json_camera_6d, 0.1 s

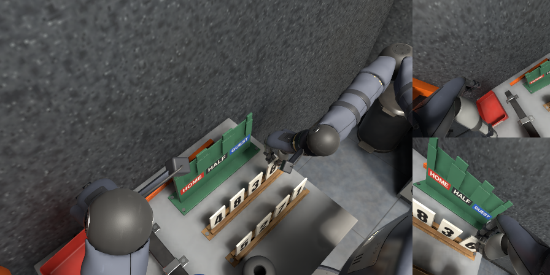R 199 67 953, 5 58 81, -67 -59 46, 1, tips 15 38 124, 24 53 126, 6 54 125, -10 40 64, -21 39 58. L -150 140 571, 5 58 81, 70 56 -44, 96, tips 15 12 123, 21 -106 124, 4 -106 125, -13 -107 122, -28 -104 102. Camera 927, -5 -58 -81
{"right": {"position": [0.199, 0.067, 0.953], "rotation": [-0.744, 0.562, -0.361, -0.666, -0.588, 0.459], "gripper": 0.001, "thumb": [0.015, 0.038, 0.124], "index": [0.024, 0.053, 0.126], "middle": [0.006, 0.054, 0.125], "ring": [-0.010, 0.040, 0.064], "little": [-0.021, 0.039, 0.058]}, "left": {"position": [-0.150, 0.140, 0.571], "rotation": [0.709, -0.591, 0.384, 0.703, 0.558, -0.441], "gripper": 0.096, "thumb": [0.015, 0.012, 0.123], "index": [0.021, -0.106, 0.124], "middle": [0.004, -0.106, 0.125], "ring": [-0.013, -0.107, 0.122], "little": [-0.028, -0.104, 0.102]}}

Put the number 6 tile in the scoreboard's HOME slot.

{"right": {"position": [0.184, 0.046, 0.920], "rotation": [-0.744, 0.570, -0.350, -0.666, -0.588, 0.459], "gripper": 0.000, "thumb": [0.017, 0.054, 0.118], "index": [0.022, 0.045, 0.122], "middle": [0.006, 0.048, 0.122], "ring": [-0.010, 0.040, 0.062], "little": [-0.021, 0.039, 0.057]}, "left": {"position": [-0.150, 0.140, 0.571], "rotation": [0.708, -0.592, 0.384, 0.704, 0.557, -0.440], "gripper": 0.096, "thumb": [0.015, 0.012, 0.123], "index": [0.021, -0.106, 0.124], "middle": [0.004, -0.106, 0.125], "ring": [-0.013, -0.107, 0.122], "little": [-0.028, -0.104, 0.102]}}
